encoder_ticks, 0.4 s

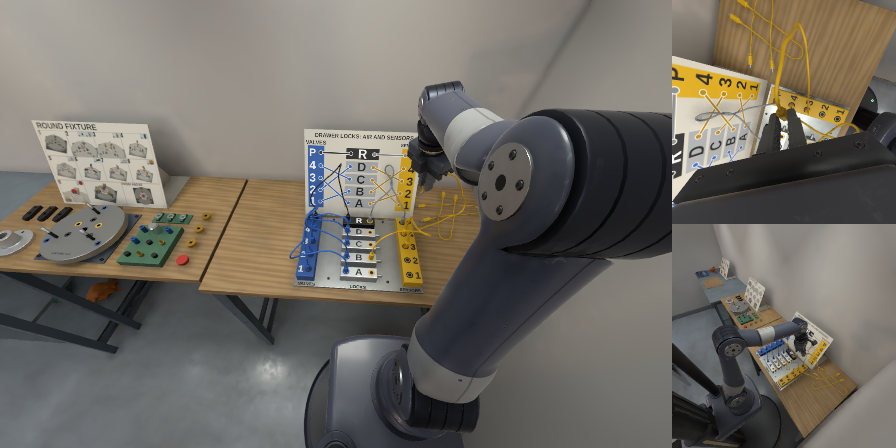R joints 2 19 80 -11 73 58, 505 -54 249, 12 -19 -98, -84 -54 0, 13. Torso joints 502. Base. Camera 17 158 662, 63 4 -78, 6 -100 0
2068,2265,2962,1923,2884,2710,13,502,0,0,2048

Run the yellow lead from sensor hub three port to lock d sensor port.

1936,2156,3153,1775,2640,2626,0,502,0,0,2048
